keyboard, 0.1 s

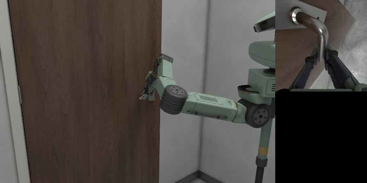R 43 393 1429, -39 84 38, 57 55 -61, 15. Camera 1380, 0 25 97, 100 1 0

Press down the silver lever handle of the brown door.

> d4 r4 s23 k1 e2 j3 x15
